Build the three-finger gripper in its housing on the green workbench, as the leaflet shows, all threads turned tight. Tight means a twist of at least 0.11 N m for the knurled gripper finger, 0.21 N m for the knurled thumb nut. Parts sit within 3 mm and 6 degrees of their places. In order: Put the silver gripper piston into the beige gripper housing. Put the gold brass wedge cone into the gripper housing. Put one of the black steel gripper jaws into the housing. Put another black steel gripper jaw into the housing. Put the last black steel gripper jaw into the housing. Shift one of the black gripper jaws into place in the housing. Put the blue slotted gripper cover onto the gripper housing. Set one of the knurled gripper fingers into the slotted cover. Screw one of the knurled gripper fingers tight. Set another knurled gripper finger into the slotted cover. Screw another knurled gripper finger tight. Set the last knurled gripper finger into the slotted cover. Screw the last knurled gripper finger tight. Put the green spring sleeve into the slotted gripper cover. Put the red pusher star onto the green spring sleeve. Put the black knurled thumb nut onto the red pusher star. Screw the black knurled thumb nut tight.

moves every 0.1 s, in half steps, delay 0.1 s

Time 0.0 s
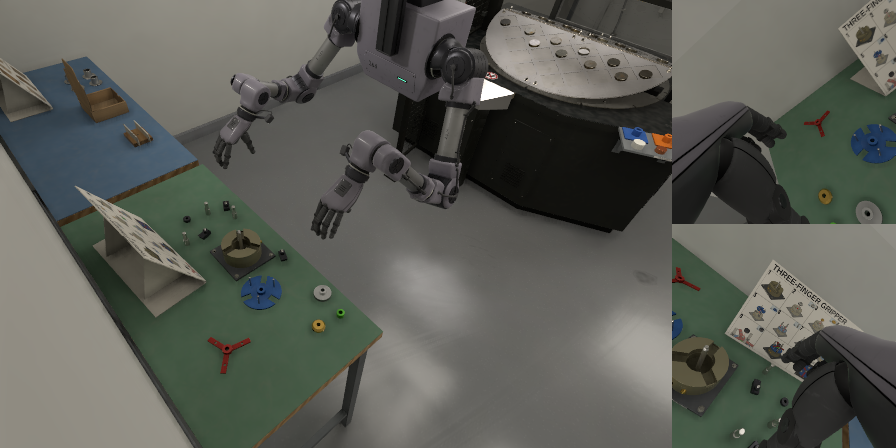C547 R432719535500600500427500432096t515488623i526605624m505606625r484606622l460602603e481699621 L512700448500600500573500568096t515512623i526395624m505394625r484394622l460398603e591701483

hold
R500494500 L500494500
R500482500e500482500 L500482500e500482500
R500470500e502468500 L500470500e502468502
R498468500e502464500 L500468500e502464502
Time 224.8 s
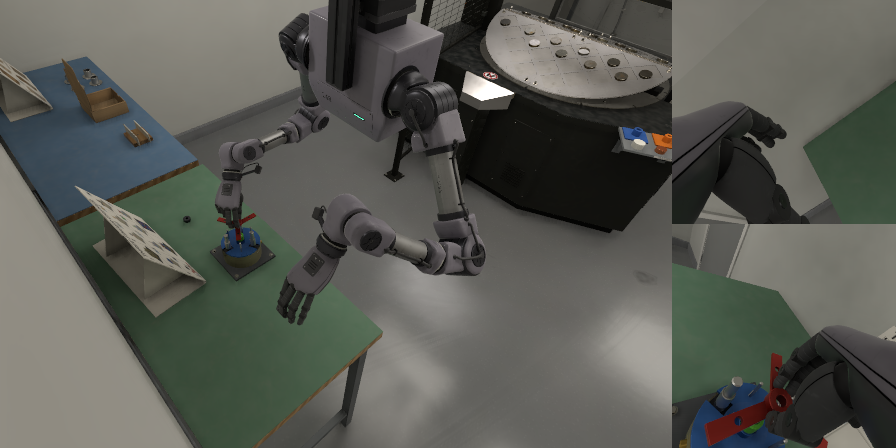C547 R435752492504599490489491401023t514528624i522566625m505566626r488543556l472540551e495698572 L496693382500600500573500568096t515512623i526395624m505394625r484394622l460398603e586682406

hold
hold
R500508500
R500514498
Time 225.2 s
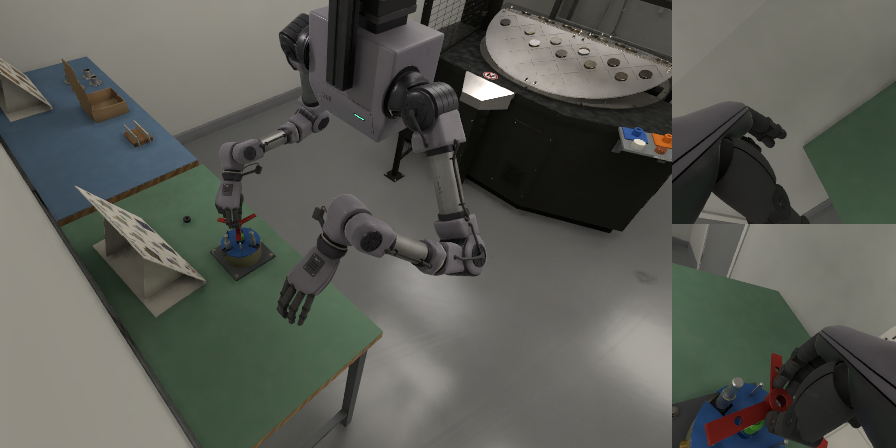C547 R435752493504599490489491401023t514528624i522566625m505566626r488543556l472540551e495698572 L496693382500600500573500568096t515512623i526395624m505394625r484394622l460398603e586682405

R500518496502500500500
R500518496
R500518498
R500518500
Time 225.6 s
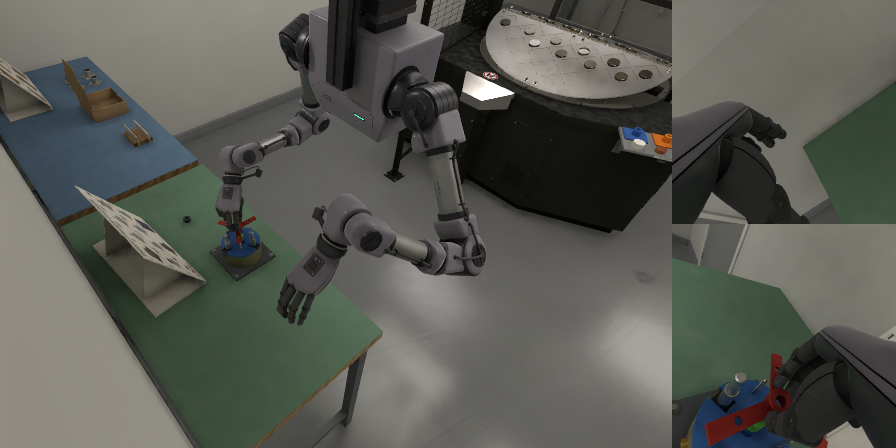C547 R434755492504600491489492401023t514528624i522566625m505566626r488543556l472540551e495699570 L496693382500600500573500568096t515512623i526395624m505394625r484394622l460398603e586682405

R500524500500498500500
R500528500
R500528500
R500524500
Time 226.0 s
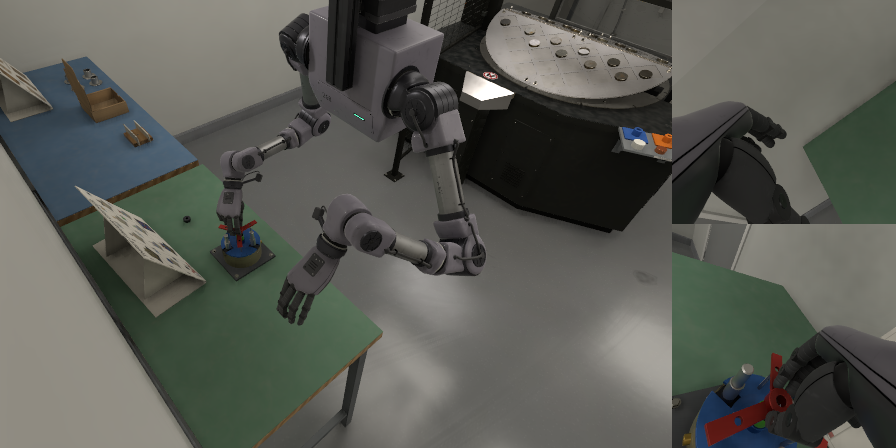C547 R434761492504600491490492401023t514528624i522566625m505566626r488543556l472540551e495699569 L496693382500600500573500568096t515512623i526395624m505394625r484394622l460398603e586682405

R500514500
hold
hold
Rt501508498i500496499m500496499
Rt500503500i500499500m500498500
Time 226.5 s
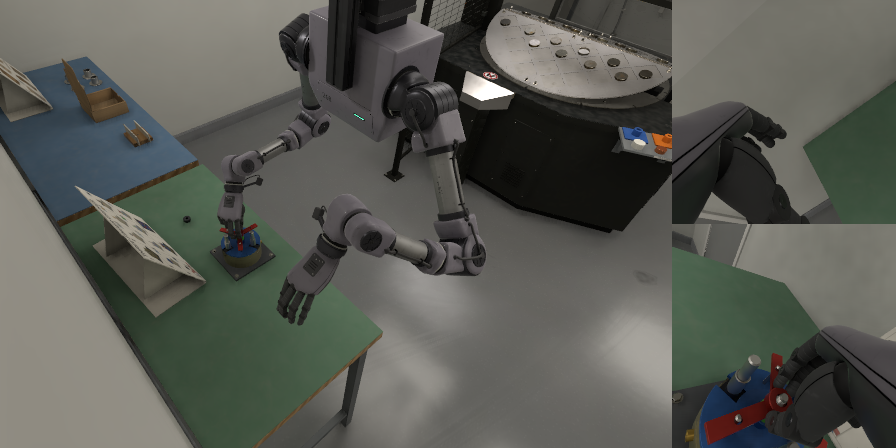C547 R435764492504600491490492401024t515528624i522566625m505566626r488543556l472540551e495700568 L496693382500600500573500568096t515512623i526395624m505394625r484394622l460398603e586682405

Rt500499500i500501500m500501500
hold
Ri500501500m500501500
Rt500499500i500501500m500501500
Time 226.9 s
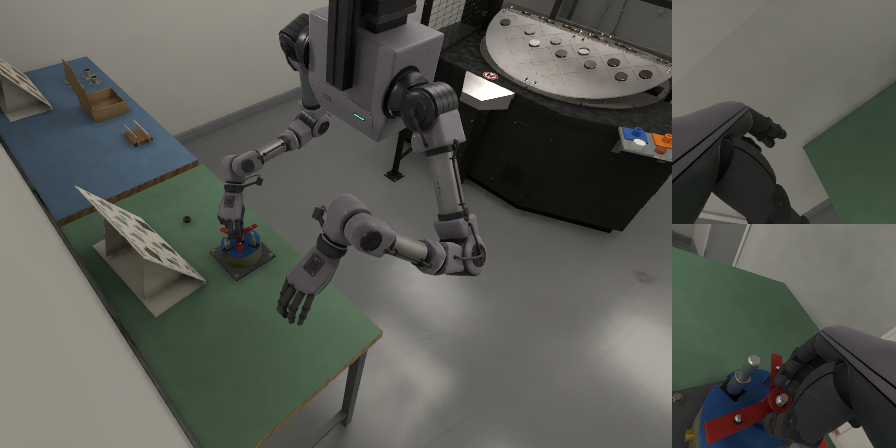C547 R435764492504600491490492401027t515526625i522568626m505568626r488543556l472540551e495700568 L496693382500600500573500568096t515512623i526395624m505394625r484394622l460398603e586682405

Rt500498500i500502500m500502500
hold
Rr500499502l500499502
Rr500499505l500499504
R500496500r500499505l500499504
R500478500r500499505l500499505
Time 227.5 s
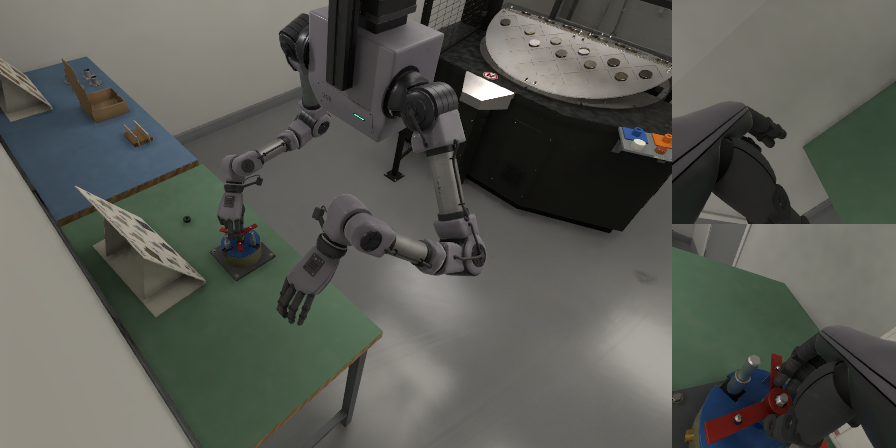C547 R435764492504600491490492401031t514524625i522570626m505570626r488542559l473539554e495700568 L496693382500600500573500568096t515512623i526395624m505394625r484394622l460398603e586682405

R498458502r500499505l500499504
R485448508502504500500r500499505l500499503
R467454520502506500500
R446488536502510500500l500500501
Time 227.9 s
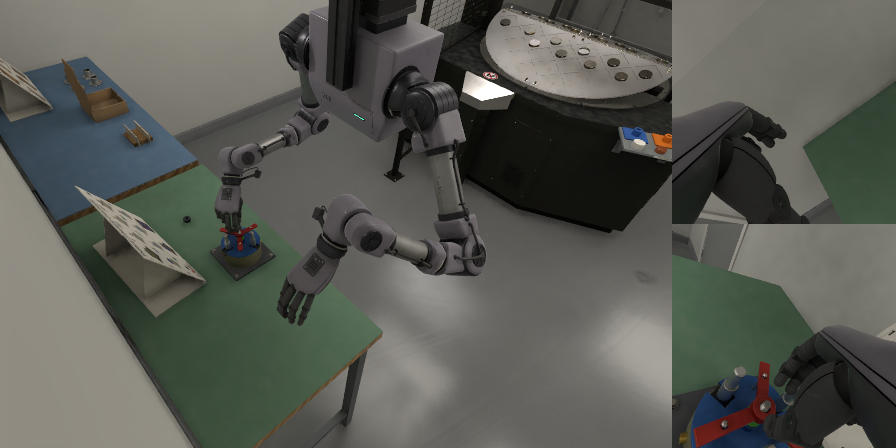C547 R432755493504600492488492401031t515524625i522570626m505570626r489540565l473538559e494699570 L496693382500600500573500568096t515512623i526395624m505394625r484394622l460398603e586682405

R426522548502514500500
R420538551502514502500
R418540553502514502500
R420540551502516502500
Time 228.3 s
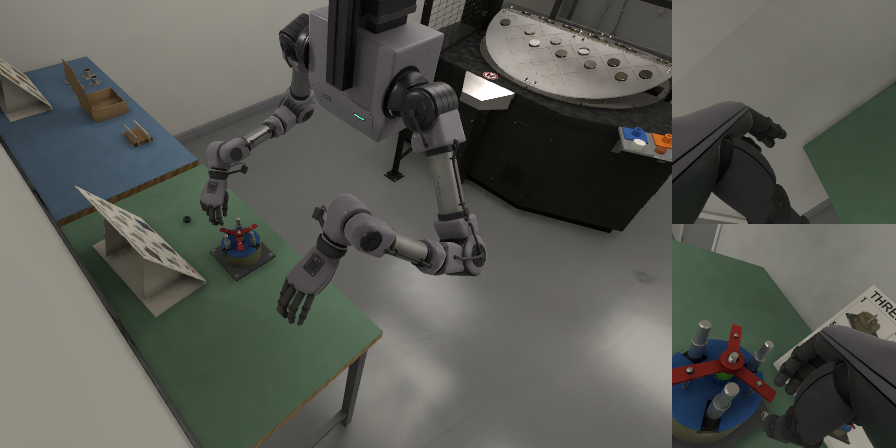C547 R417759504503600493479494402031t515524625i522570626m505570626r489540566l473538559e481695580 L496693382500600500573500568096t515512623i526395624m505394625r484394622l460398603e586682405

R417542555504516502500
R419540553504514502500
R419540553502516502500
R419542553502516502500
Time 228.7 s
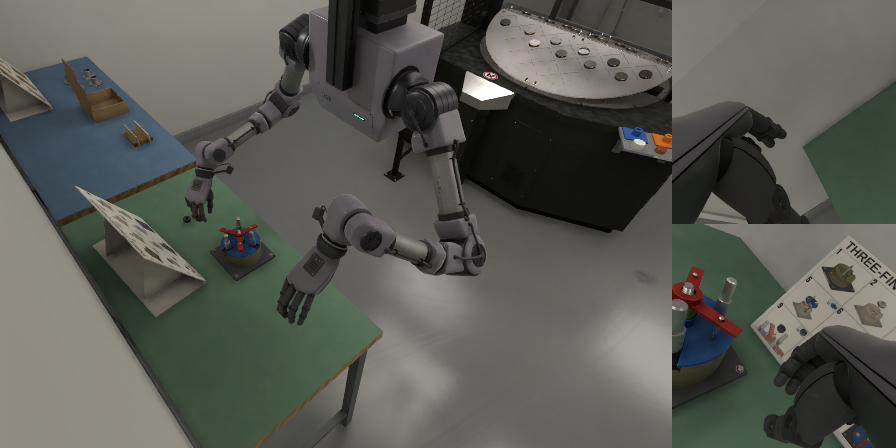C547 R399768515501600495468496405031t515524625i522570626m505570626r489540566l473538559e468691583 L496693382500600500573500568096t515512623i526395624m505394625r484394622l460398603e586682405

R420542551504514502500
R422540550504514502500
R426538548504514502500
R443540540504512502500
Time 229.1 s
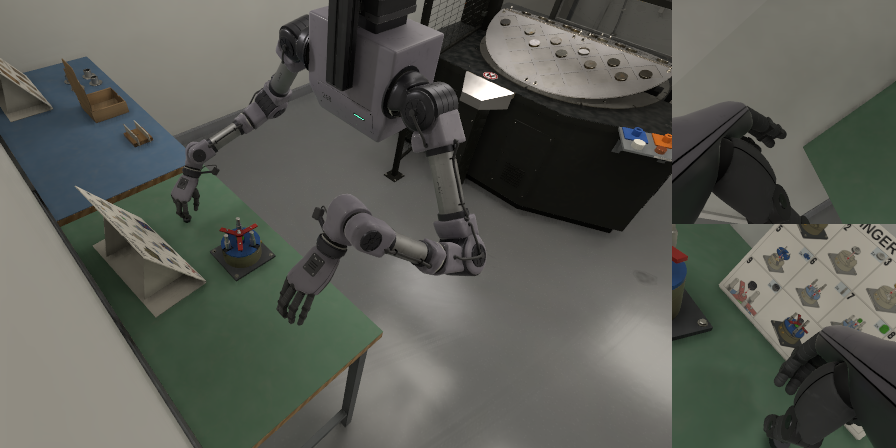C547 R382778527500600496458497409031t515524625i522570626m505570626r489540566l473538559e457690578 L496693382500600500573500568096t515512623i526395624m505394625r484394622l460398603e586682406

R467536522
R489524509
hold
hold
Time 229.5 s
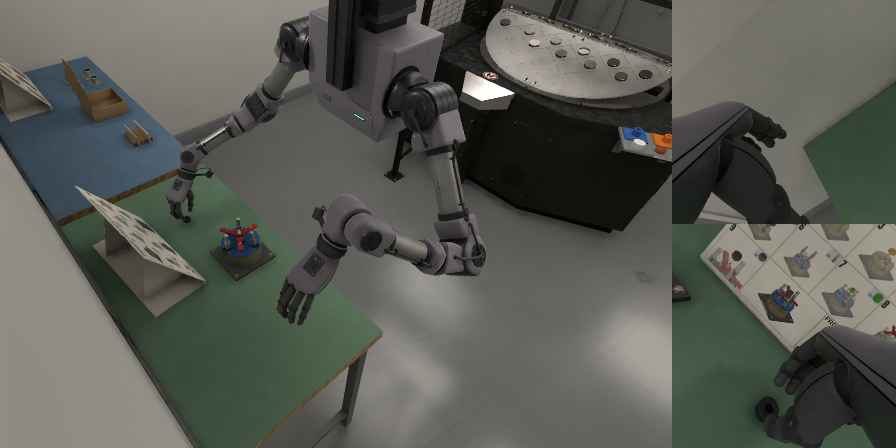C547 R376784531499600497455497411031t515524625i522570626m505570626r489540566l473538559e450690571 L496693382500600500573500568096t515512623i526395624m505394625r484394622l460398603e586682406

R500500500
R500504498500502500500i500501500
R498518498t500497500i500503500m500503500
R500532498
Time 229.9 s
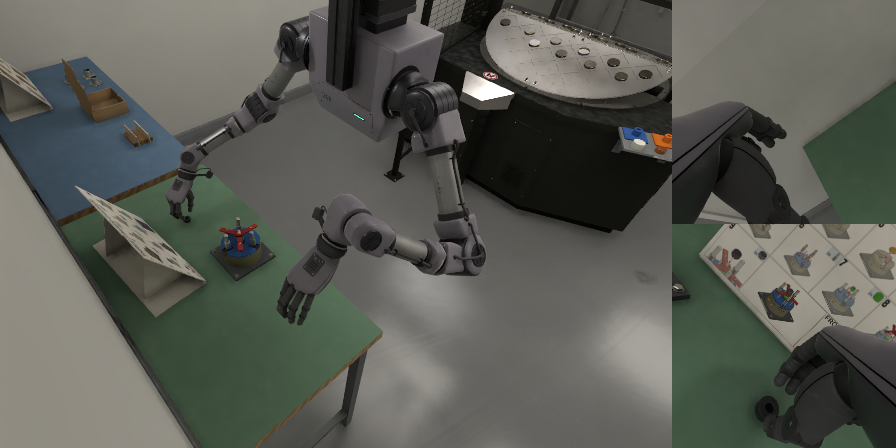C547 R376784531499600498454498411031t515524625i523570626m505570626r489540566l473538559e450691571 L496693382500600500573500568096t515512623i526395624m505394625r484394622l460398603e586682405

R498532498
R500526500
R500514500
hold
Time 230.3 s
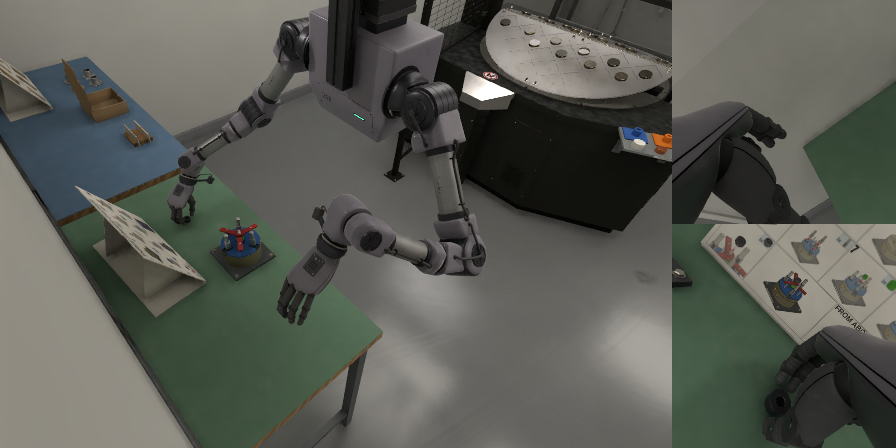C547 R375791531499600498454497411036t514521625i523573626m505573626r489540566l473538559e447691564 L496693382500600500573500568096t515512623i526395624m505394625r484394622l460398603e586682405

hold
hold
Rt501505500i500495500m500495500
Rt501507500i499494500m500494500
Ri499494500m500493500
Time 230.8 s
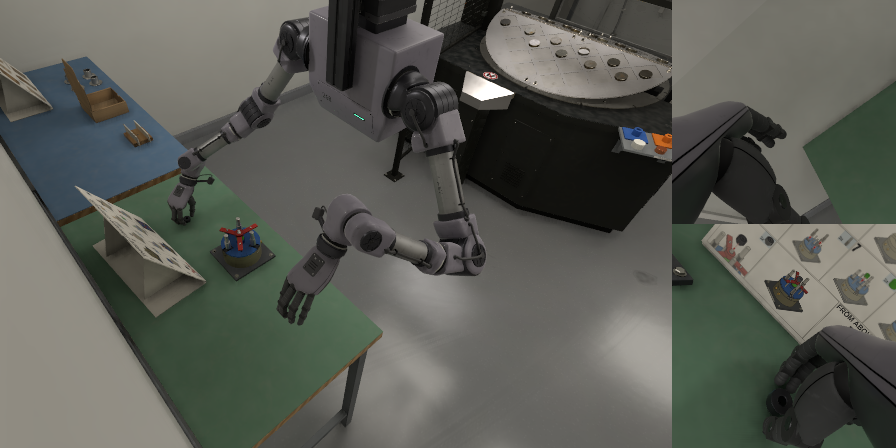C547 R376791531499600498454498411031t515524625i523570626m505570626r489540566l473538559e446691564 L496693382500600500573500568096t515512623i526395624m505394625r484394622l460398603e586682405

Rt500505500i499494500m500493500
Rt500502500i499494500m500493499
Ri500498500m500497499
Rt500508498i500497499m500497498r500500499l500500499
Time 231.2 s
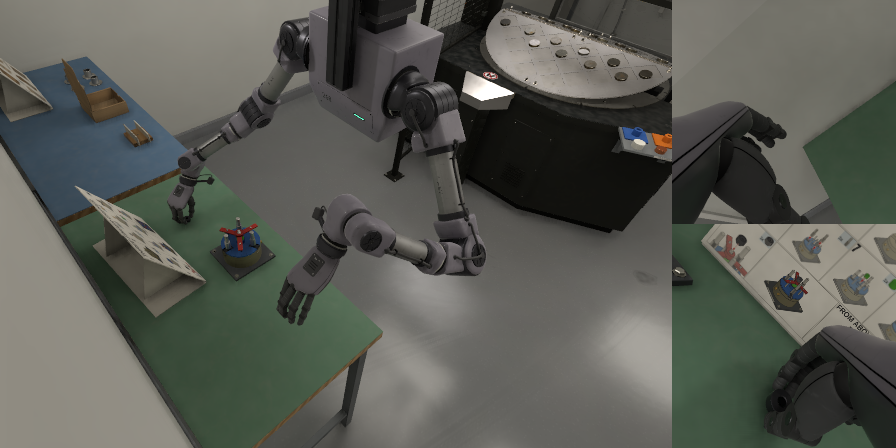C547 R375791531499600498454497411023t515526625i522564626m505564626r489540566l473538559e446691564 L496693382500600500573500568096t515512623i526395624m505394625r484394622l460398603e586682405

Rt501514496i500495498m500495497r500500497l500500497
Rt501517495i499493498m500493497
Rt501515496m500492497r500500497l500500498
R500488500500498500500t501515496i499492498m500491497r500500497l500500498
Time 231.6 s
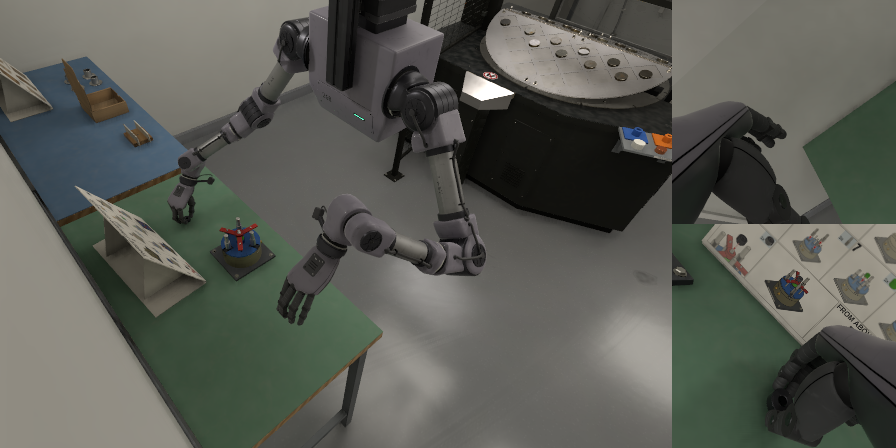C547 R376791531499600498454498411021t515529624i522564626m505565626r489540563l473538557e446691564 L496693382500600500573500568096t515512623i526395624m505394625r484394622l460398603e586682405

R500468500500496500500l500500498
R504450496500486500500r500500497l500500498
R512438485500468500500
R519436476500452500500t502515496r500501497l500501498
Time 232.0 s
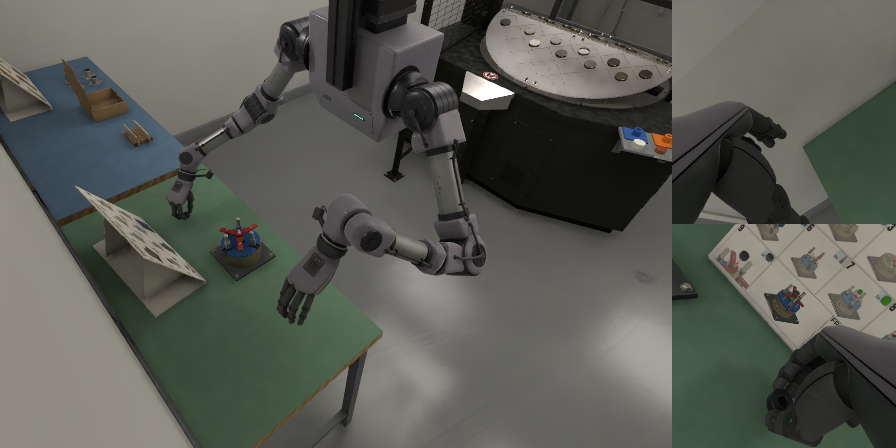C547 R376783530499600498461498408021t515528624i522564626m505564626r489540560l473538554e449691569 L496693382500600500573500568096t515512623i526395624m505394625r484394622l460398603e586682405

R523446472500440500500
R525454471498432498500
R524456468498432498500r500501498l500501498
R524454466500430498500
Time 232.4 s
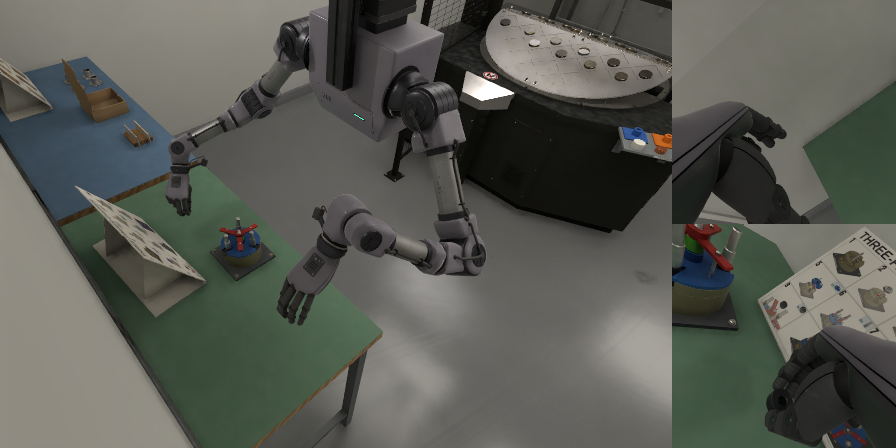C547 R381772524500600498505498400021t515528624i522564626m505564626r488541557l473539553e446688573 L496693382500600500573500568096t515512623i526395624m505394625r484394622l460398603e586682405

R526454467500430498500
R526456469498432498500
R526456469498430498500
R523460470500436498500
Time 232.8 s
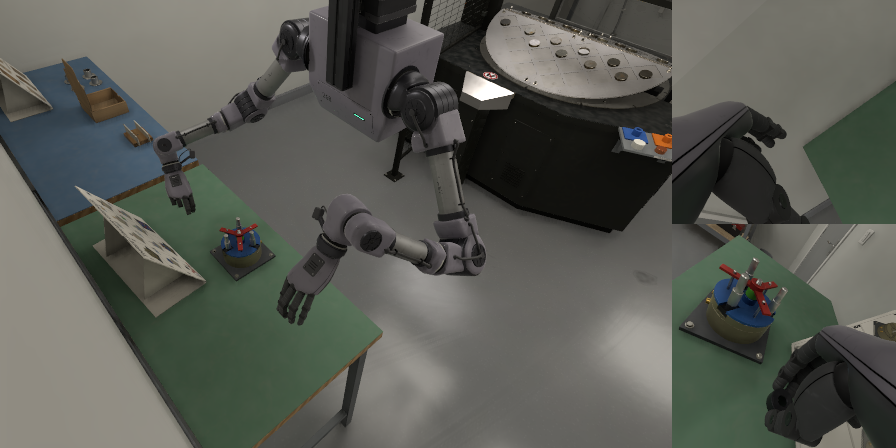C547 R387762518501600498553498415021t515528624i522564626m505564626r488542556l472540551e441688566 L496693382500600500573500568096t515512623i526395624m505394625r484394622l460398603e586682406

R521464472500444498500
R514474481500460498500
R507488491
Rt501513497i500493498m500493498r500501500l500501500
